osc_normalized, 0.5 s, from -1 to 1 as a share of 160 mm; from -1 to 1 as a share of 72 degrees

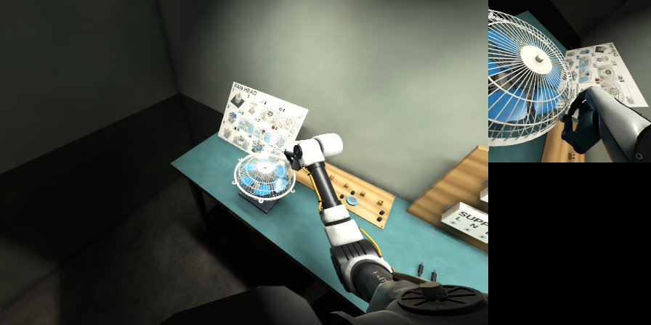R 551 -360 125, 11 -18 -98, 94 35 5, 2, tips 18 34 106, 19 57 108, 7 45 64, -10 43 57, -22 41 52. Base. Head -15 46. Camera 70 -25 708, 67 -18 -72, -26 -97 0

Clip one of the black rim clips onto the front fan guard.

[-0.014, -0.013, -0.071, 0.001, -0.002, 0.000, 1.00, 0.003, 0.007, -0.003, 0.003, -0.006, -0.003, 0.000, 0.000, -0.007, 0.000, 0.000, 0.000, -0.002, 0.007, -0.007, 0.000, 0.000, 0.000, 0.000, 0.000]
